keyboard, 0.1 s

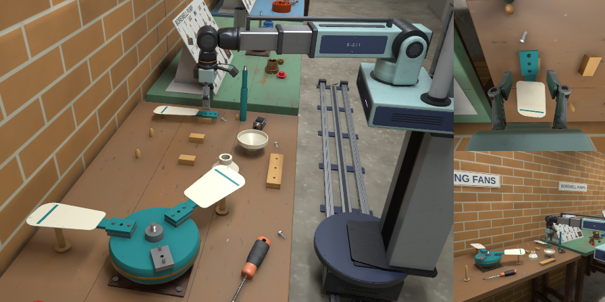R -54 652 1334, 1 100 0, -14 0 -99, 62. Base. Camera 1601, 1 54 84, 100 -2 0

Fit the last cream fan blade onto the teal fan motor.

> f11
